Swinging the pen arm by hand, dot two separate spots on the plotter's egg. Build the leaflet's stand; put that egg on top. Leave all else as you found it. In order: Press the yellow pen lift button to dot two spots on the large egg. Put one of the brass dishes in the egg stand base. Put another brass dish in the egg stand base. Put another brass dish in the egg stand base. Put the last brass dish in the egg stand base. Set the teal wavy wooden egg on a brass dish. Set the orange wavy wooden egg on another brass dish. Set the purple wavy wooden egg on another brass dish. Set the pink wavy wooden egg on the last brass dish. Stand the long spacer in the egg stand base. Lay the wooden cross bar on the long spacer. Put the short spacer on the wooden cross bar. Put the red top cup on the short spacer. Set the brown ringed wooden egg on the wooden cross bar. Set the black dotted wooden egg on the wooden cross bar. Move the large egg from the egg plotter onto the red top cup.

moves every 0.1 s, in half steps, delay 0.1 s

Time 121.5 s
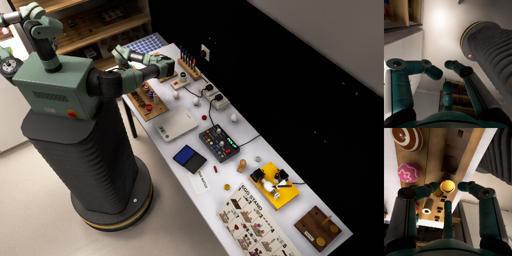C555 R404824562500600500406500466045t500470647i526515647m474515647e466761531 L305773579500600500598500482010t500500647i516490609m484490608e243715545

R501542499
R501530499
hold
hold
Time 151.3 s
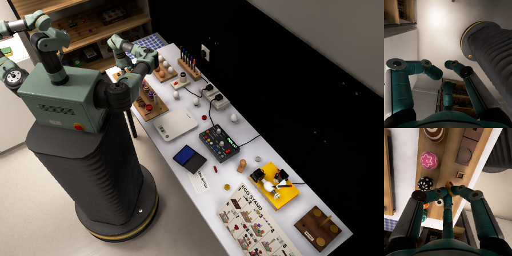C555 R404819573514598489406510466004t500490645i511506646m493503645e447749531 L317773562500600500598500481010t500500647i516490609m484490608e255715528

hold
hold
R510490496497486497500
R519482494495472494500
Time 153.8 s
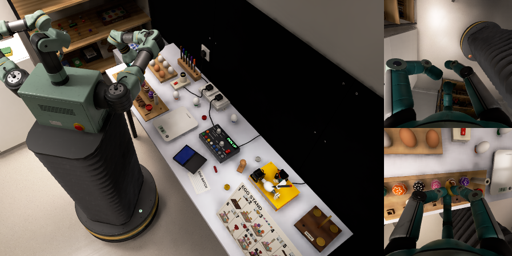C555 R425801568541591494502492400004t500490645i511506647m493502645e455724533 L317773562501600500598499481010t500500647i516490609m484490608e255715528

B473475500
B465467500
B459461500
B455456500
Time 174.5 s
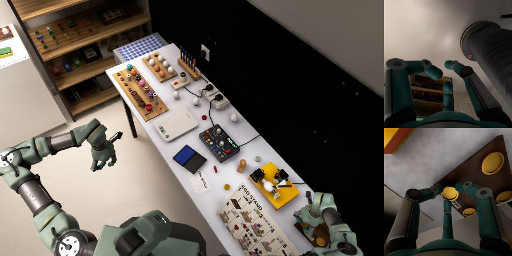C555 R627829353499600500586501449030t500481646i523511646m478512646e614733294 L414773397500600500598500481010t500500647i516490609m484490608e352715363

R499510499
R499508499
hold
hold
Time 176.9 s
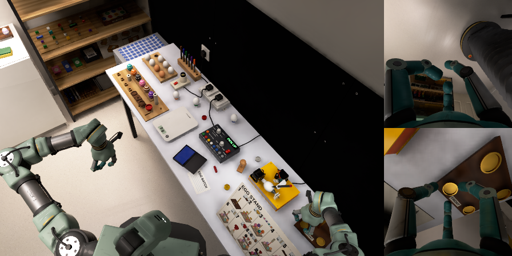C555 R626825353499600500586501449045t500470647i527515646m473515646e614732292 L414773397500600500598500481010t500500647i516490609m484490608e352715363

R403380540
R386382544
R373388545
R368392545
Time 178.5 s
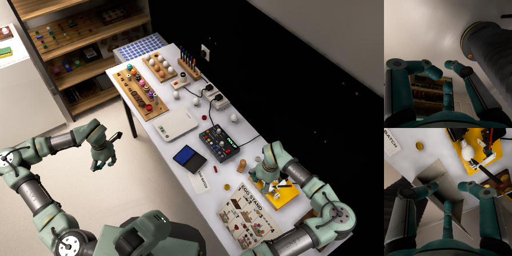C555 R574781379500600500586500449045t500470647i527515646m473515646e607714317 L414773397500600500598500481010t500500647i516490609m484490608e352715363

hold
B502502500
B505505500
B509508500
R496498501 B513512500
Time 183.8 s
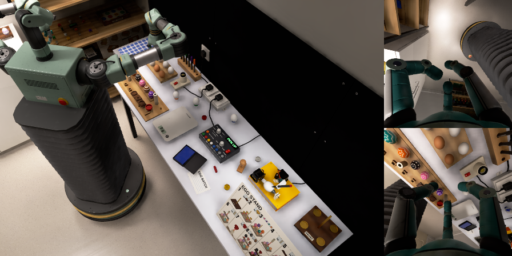C555 R452781579499600500586500449045t500470647i527515646m473515646e484714517 L292773598500600500598500481010t500500647i516490609m484490608e229715564

hold
hold
hold
hold
R486506505500504500500t500498500i502501500m499502500
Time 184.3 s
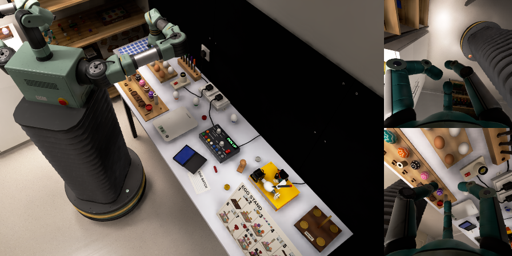C555 R452781579499600500586500449045t500470647i527515646m473515646e484714517 L292773597500600500598500481010t500500647i516490609m484490608e229715564

R467518514500508500500
R442536529500514500500i501501500
R417552543500518500500
R394568554500524500500
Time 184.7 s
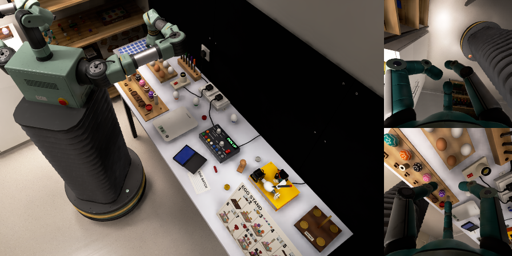C555 R448784581499600500584500446048t500468647i528516647m472516646e483715520 L292773597500600500598500481010t500500647i516490609m484490608e229715564

R377578564501528499500
R367584568501532499500
R363586569501532499500
R361588571501532501500
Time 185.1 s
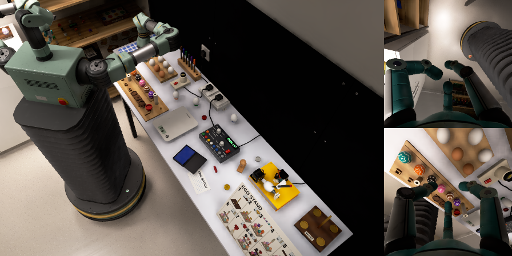C555 R431795590500600499576500435049t500468647i528516647m472517646e474722536 L292773598500600500598500481010t500500647i516490609m484490608e229715564

R361586568501532501500
R373582563501530501500
R387574555503528500500
R418564540503520500500
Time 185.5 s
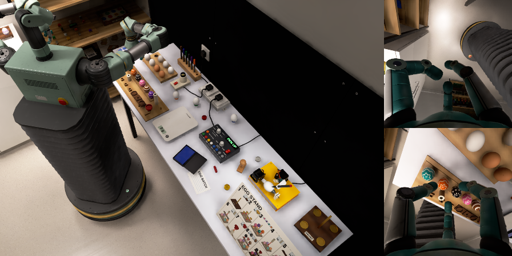C555 R410809601500600499564499423049t500468647i528516647m472517646e458732552 L291773598500600500598500481010t500500647i516490609m483490608e229715564

R447554525503514500500
R473536512
hold
hold
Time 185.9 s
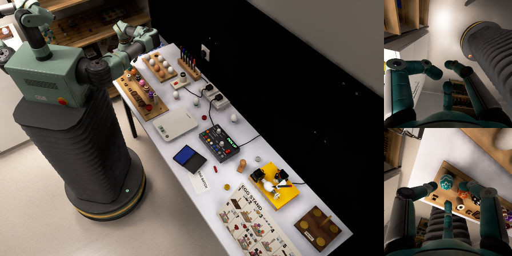C555 R399818607500600500556500417049t500468647i528516647m472517646e447739558 L291773598500600500598500481010t500500647i516490609m484490608e229715564

hold
hold
hold
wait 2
R503498497
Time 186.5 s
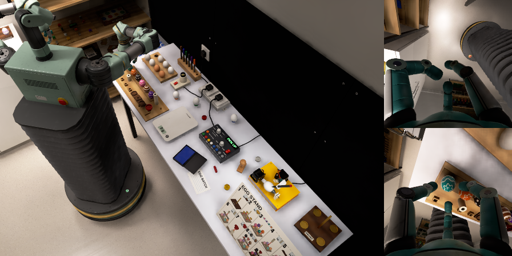C555 R399819607500600500556500417049t500468647i528516647m472517646e447740558 L291773598500600500598500481010t500500647i516490609m484490608e229715564

R504498496
hold
hold
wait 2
R500510497
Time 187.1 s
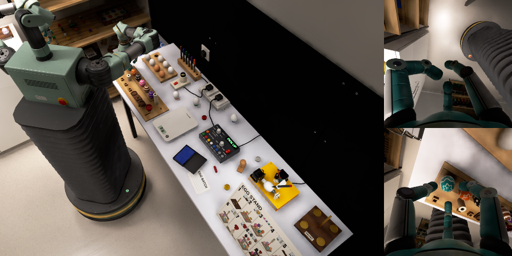C555 R399819607500600500556500417049t500468647i528516647m472517646e447740558 L291773598500600500598500481010t500500647i516490609m484490608e229715564

R500524497
R499542499500498500500
R500550497
R500550497
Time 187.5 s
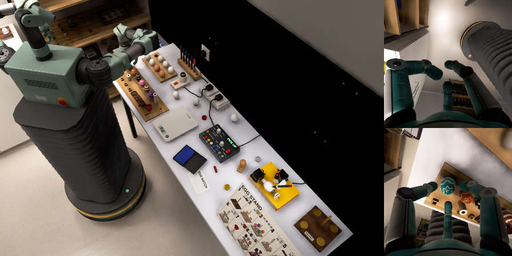C555 R399823607500600500556500417049t500468647i528516647m472517646e446742558 L291773598500600500598500481010t500500647i516490609m484490608e229715564

R500544497500500500500
R500530497
hold
hold
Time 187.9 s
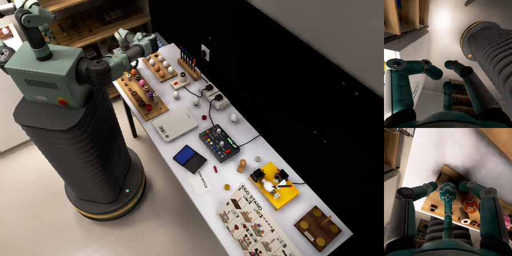C555 R399830607500600500557500418049t500468647i528516647m472517646e444747558 L291773598500600500598500481010t500500647i516490609m484490608e229715564

hold
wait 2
Rt500505500i496497500m503497500
hold
Rt500505500i496497500m503498500
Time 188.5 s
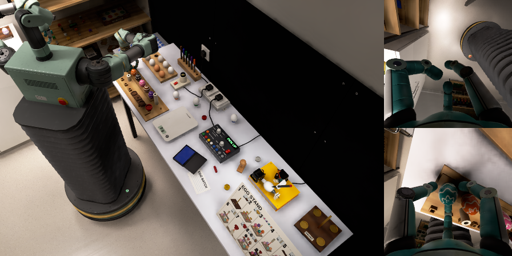C555 R399831607500600500556500417047t500469647i527516647m473516646e444747558 L291773598500600500598500481010t500500647i516490609m484490608e229715564

Rt500505500i496498500m504498500
Rt500505500i496498500
Rt500505500i496498500m504498500
Rt500502499i498499499m502499499
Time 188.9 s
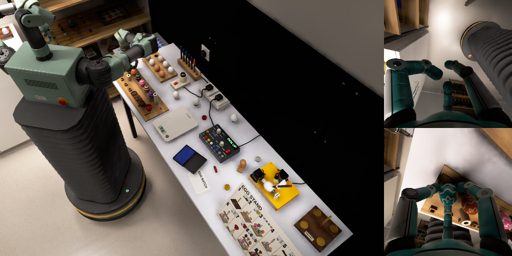C555 R399831607500600500556500417037t500475647i523513647m476514646e444747558 L291773598500600500598500481010t500500647i516490609m484490608e229715564

Rt500505498i494496497m506496498
Rt500508496i489494495m510494496
Rt500509496i489493495m511494495
R501486499
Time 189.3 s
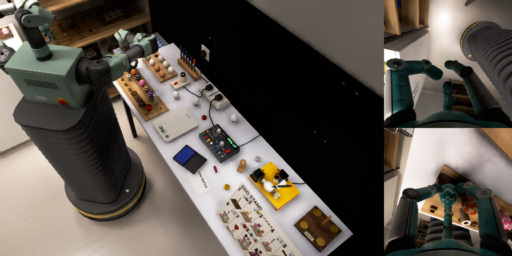C555 R399831607500600500556500417034t500476646i522513646m477513646e444747558 L291773598500600500598500481010t500500647i516490609m484490608e229715564

R501466499
R516438491m510494496
R543414476
R578398458
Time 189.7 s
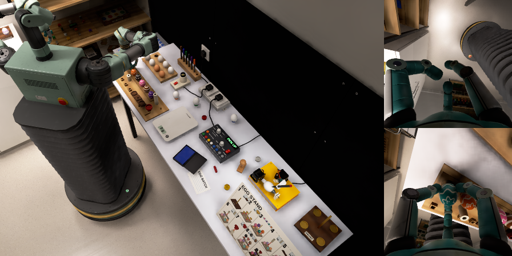C555 R400825607500600500556500417034t500476646i522512646m478513646e445745558 L291773598500600500598500481010t500500647i516490609m484490608e229715564

R610388442
R632386431
R642384427
R645386424
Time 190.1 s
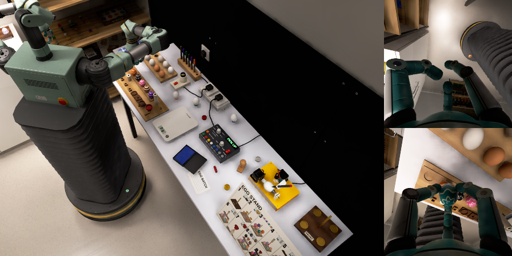C555 R416809599500600501556500417034t500476646i522512646m478513646e460734550 L291773598500600500598500481010t500500647i516490609m484490608e229715564

R645384424
R640388425
R632394428
R613410437
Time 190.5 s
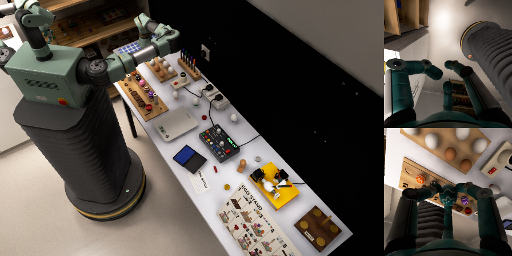C555 R438792588500600501556501417034t500476646i522512646m478513646e476722532 L291773597500600500598500481010t500500647i516490609m483490608e229715564

R590428450
R561452466t500508497i488495495m509493496
R533472480
hold
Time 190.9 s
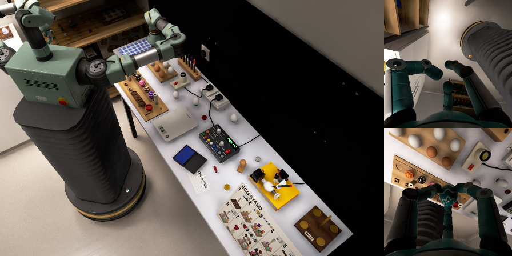C555 R452781581500600501556501417034t500476646i522513646m477513646e484716518 L292773597500600500598500481010t500500647i516490609m483490608e229715564

hold
hold
Ri490494496m511495496
hold
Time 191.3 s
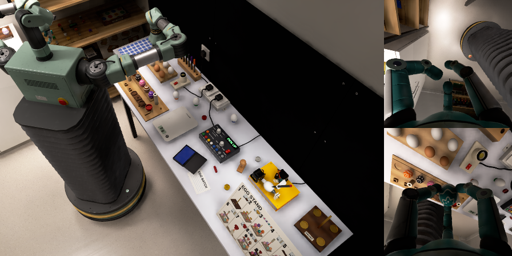C555 R453781580500600500557500418034t500476646i521513646m477513646e485716517 L292773598500600500598500481010t500500647i516490609m484490608e229715564

R499496499
hold
R497496500
R497496500
hold
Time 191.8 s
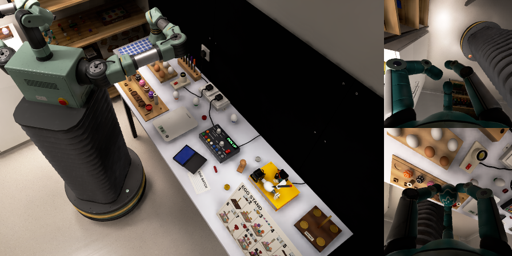C555 R453781580500600500556500417034t500476646i522513646m477513646e484716517 L292773597500600500598500481010t500500647i516490609m484490608e229715564

hold
hold
B499499500
B497497500
B494494500
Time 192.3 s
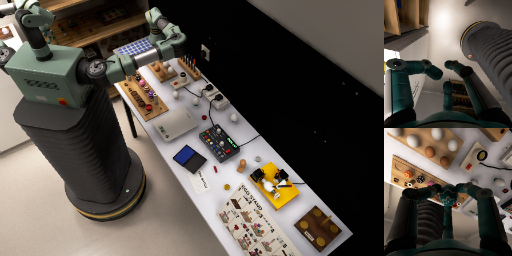C555 R453780580500600500556500417034t500476646i522513646m477513646e484716517 L292773597500600500598500481010t500500647i516490609m484490608e229715564

B490491500
B486487500
B482484500
B478481500
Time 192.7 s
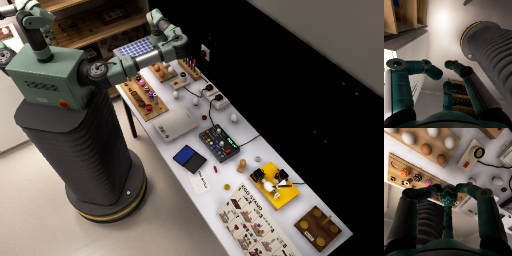C555 R455780576500600500556500417034t500476646i522513646m477513646e487716512 L294773593501600500598499481010t500500647i516490609m484490608e232715559

B475478500
B472475500
B469472500
B466469500
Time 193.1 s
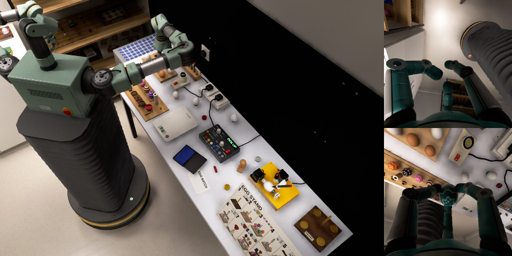C555 R462780564500600500556500417034t500476646i522513646m477513646e494716501 L301773581500600500598500481010t500500647i516490609m484490608e239715547

B464467500
B461465500
B458462499
B455459499
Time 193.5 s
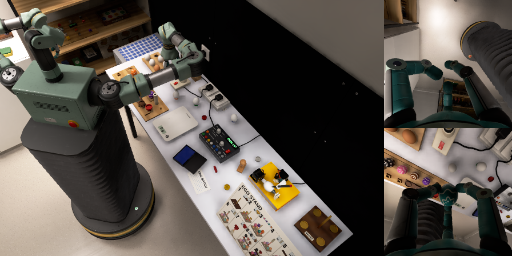C555 R473780547500600500556500417034t500476646i522513646m477513646e505716484 L312773564500600500598500481010t500500647i516490609m484490608e249715530

B453457500
B451456500
B449454500
B447453500
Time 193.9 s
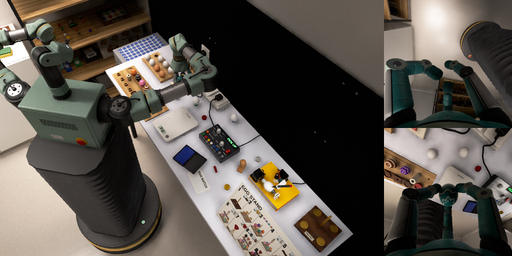C555 R487780524500600500556500417034t500476646i522513646m477513646e519716461 L326773542500600500598500481010t500500647i516490609m484490608e263715508

B446451500
B445450499
B444449500
B443449500
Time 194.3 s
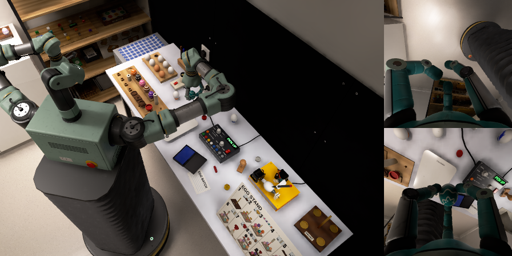C555 R503780498500600500556500417034t500476646i522513646m477513646e534716435 L342773516500600500598500481010t500500647i516490609m484490608e279715482

B442448500
B442448499
B442447500
B442448500
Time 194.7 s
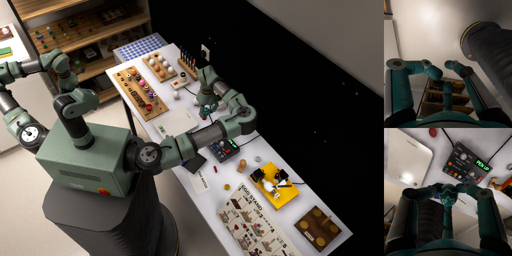C555 R520780470500600500556500417034t500476646i522513646m477513646e551716407 L359773488500600500598500481010t500500647i516490609m484490608e296715454

B442448500
B443449499
B444449500
B445450500
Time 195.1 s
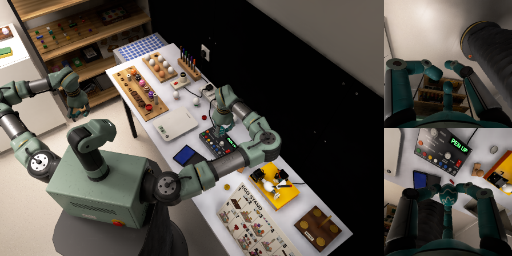C555 R537780442500600500556500417034t500476646i522513646m477513646e568716379 L376773460500600500598500480010t500500647i516490609m484490608e313715427

B446451500
B447453500
B449454500
B451456500
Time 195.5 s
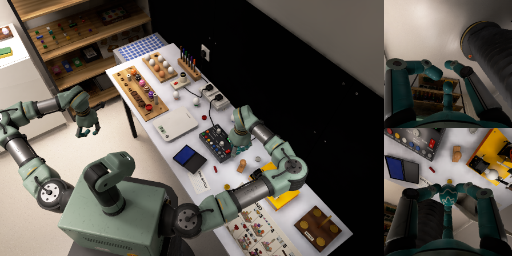C555 R553780416500600500556500417034t500476646i522513646m477513646e584716353 L392773434500600500598500481010t500500647i516490609m484490608e329715400

B454458499
B456460499
B458462500
B460464500
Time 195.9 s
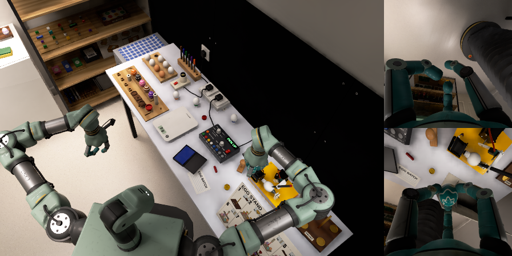C555 R567780393500600500556500417034t500476646i522513646m477513646e598716330 L406773411500600500598500480010t500500647i516490609m484490608e343715378

B463467500
B467470500
B470473500
B473475500
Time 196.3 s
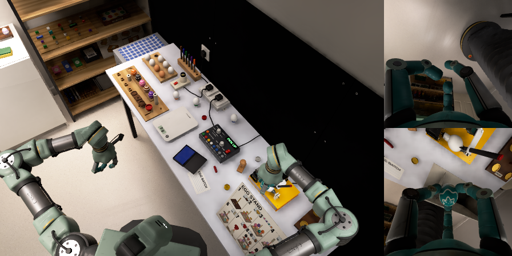C555 R578780375500600500556500417034t500476646i522513646m477513646e609716312 L417773393500600500598500480010t500500647i516490609m483490608e354715360

B476478500
B479481500
B482485500
B486488500
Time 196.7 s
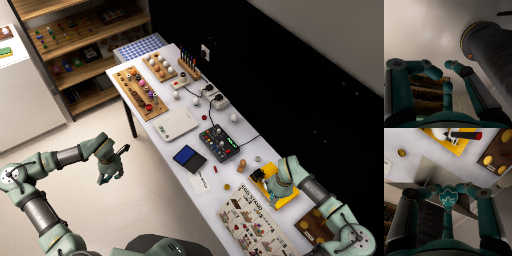C555 R585781363500600500556500417034t500476646i522513646m477513646e616716300 L424773381500600500598500480010t500500647i516490609m484490608e361715348

B490491500
B494494500
hold
hold
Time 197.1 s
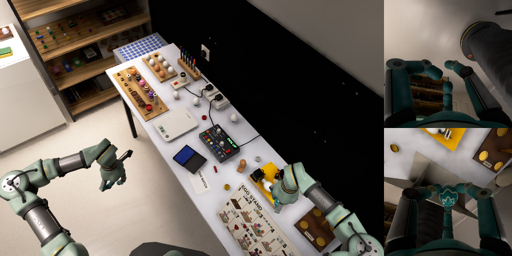C555 R588780358500600500556500417034t500476646i522513646m477513646e619716295 L427773375500600500598500480010t500500647i516490609m484490608e364715342

hold
hold
R499496496500500500500
hold
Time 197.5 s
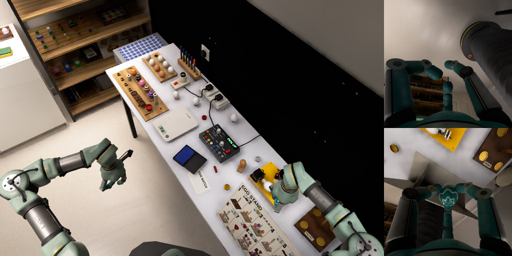C555 R588781358500600500556500417034t500476646i522513646m477513646e619716295 L427773376500600500598500480010t500500647i516490609m484490608e365715342

hold
hold
hold
R513508491500502500500
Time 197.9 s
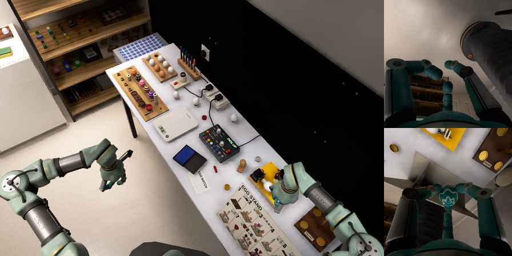C555 R588780358500600500556500417034t500476646i522513646m477513646e619716295 L427773376500600500598500480010t500500647i516490609m484490608e364715342

R530520483500504500500
R559540470500508500500t500507497i490493496m511494495
R584558461500512500500
R607576450500516500500
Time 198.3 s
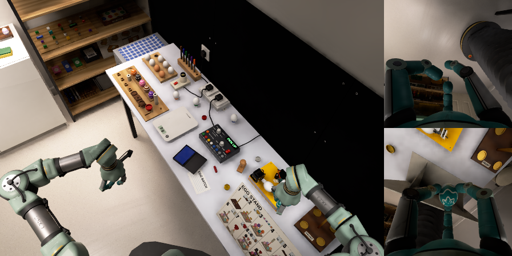C555 R592783356500600500555500416034t500476646i522513646m477513646e621717292 L427773376500600500598500480010t500500647i516490609m484490608e364715342

R622590444500518500500
R631596438501518499500
R635598434501518499500
R637598433501520499500
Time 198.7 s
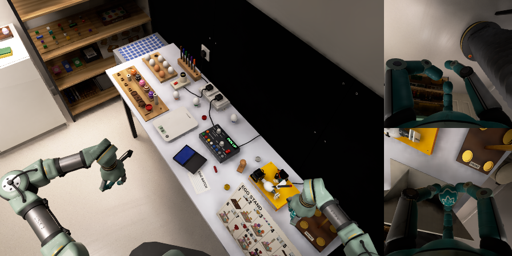C555 R609796349499600500547500412034t500476646i522512646m478513645e624723281 L427773376500600500598500480010t500500647i516490609m484490608e364715342

R635598434501520499500
R625590438501518499500
R612582445500516497500
R584568458500512497500
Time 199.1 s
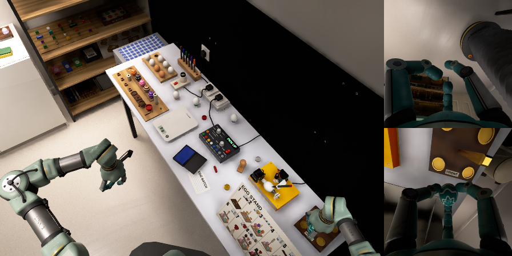C555 R630812340499600500538500407034t500476646i522512646m478513645e626729273 L427773376500600500598500480010t500500647i516490609m484490608e364715342

R556556472i489495496m510494496
R529536484501504499500
hold
hold
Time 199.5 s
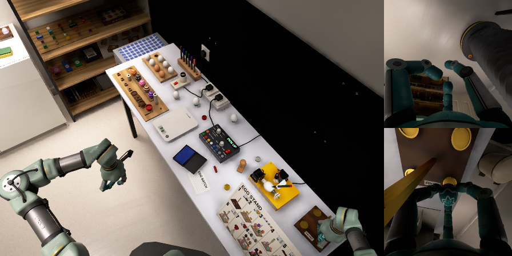C555 R641822334500600500533500406034t500476646i522512646m478513645e626733272 L427773376500600500598500480010t500500647i516490609m484490608e364715342

hold
hold
hold
R497502500
R497508500
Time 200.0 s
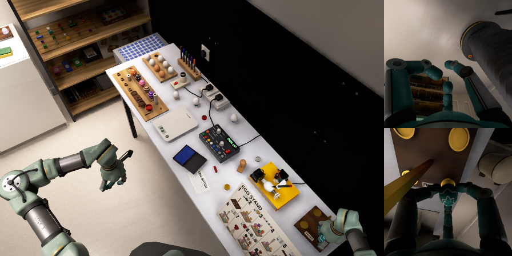C555 R642823334500600500533500406034t500476646i522512646m478513646e626733272 L427773376500600500598500480010t500500647i516490609m484490608e365715342

R497512500
R497514500
R497516500500500500500
R497516500
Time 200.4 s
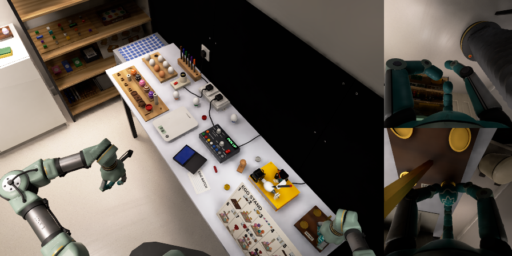C555 R642825334500600500533500406034t500476646i522512646m478513646e626734273 L427773376500600500598500480010t500500647i516490609m484490608e365715342

hold
hold
hold
hold
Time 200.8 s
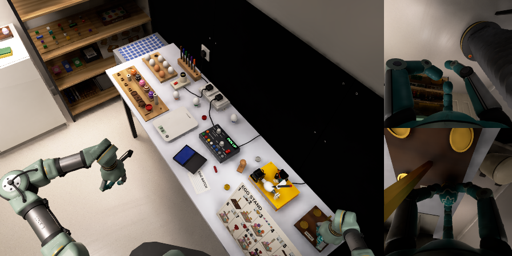C555 R642827334500600500533500405034t500476646i522512646m478513646e626735274 L427773376500600500598500480010t500500647i516490609m484490608e365715342

Rt500506498i491496497m507495497
Rt500502499i497499499m503498499
Rt500499500i501500500m499500500
Rt500498500i502501500m499501500
Rt500497500i503501500m498502500
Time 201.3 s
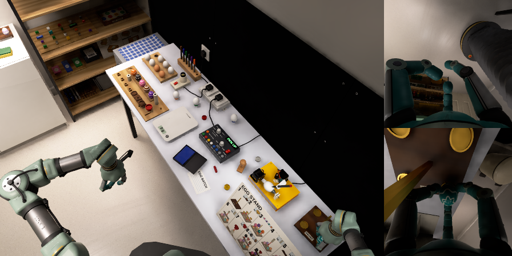C555 R642827334500600500533500405037t500475646i523513646m477513646e626735274 L427773376500600500598500480010t500500647i516490609m484490608e364715342

Rt500496500i504502500m497502500
Rt500495500i504502500m495503500
Rt500496500i503502500m497501500
hold
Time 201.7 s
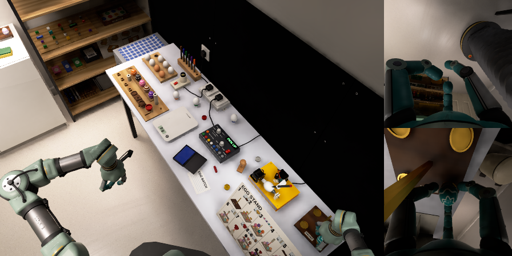C555 R642827334500600500533500405046t500470646i527515646m473516646e626735274 L427773376500600500598500480010t500500647i516490609m484490608e364715342

Rm500500501
Rt500499500i500501500
R499496499
R499490499
R499466499
R494440500
R470414512
